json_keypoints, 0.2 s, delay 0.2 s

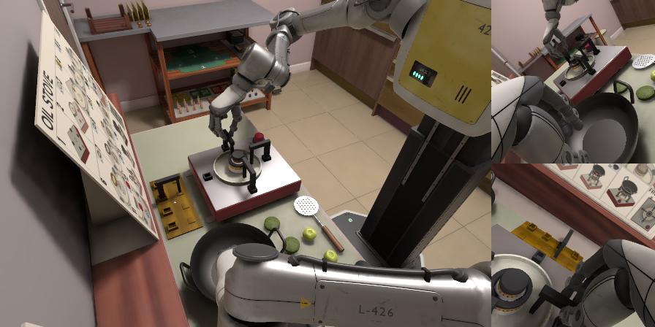R 534 -310 140, 2 7 -100, 100 0 2, 7, tips 17 38 134, 26 61 135, 6 61 135, -12 46 60. L 693 136 158, -6 -19 -98, 26 94 -20, 26, tips 15 -30 134, 26 -72 136, 7 -72 135, -11 -43 71. Base. Camera 799 350 699, -32 -64 -69, -90 44 1
{"right": {"points": [532.4, -318.6, 260.1, 520.9, -309.9, 140.2, 547.6, -309.9, 140.6], "thumb": [16.6, 38.2, 133.6], "index": [26.0, 60.9, 135.0], "middle": [6.1, 61.3, 134.5], "ring": [-11.6, 46.2, 60.5]}, "left": {"points": [699.8, 158.4, 275.9, 698.8, 157.3, 153.7, 686.7, 113.9, 162.9], "thumb": [15.1, -29.7, 134.1], "index": [25.6, -71.8, 135.9], "middle": [6.8, -71.8, 135.5], "ring": [-11.0, -43.4, 71.0]}, "base": [0.0, 0.0, 0.000]}

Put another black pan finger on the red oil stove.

{"right": {"points": [532.1, -318.5, 260.1, 519.6, -310.0, 140.2, 548.2, -310.0, 140.6], "thumb": [16.5, 37.0, 133.6], "index": [26.0, 62.1, 135.0], "middle": [6.7, 62.4, 135.0]}, "left": {"points": [700.1, 158.2, 275.8, 699.1, 157.2, 153.6, 686.9, 113.5, 162.8], "thumb": [15.5, -29.7, 134.1], "index": [25.6, -72.5, 135.9], "ring": [-11.1, -44.0, 70.5]}}
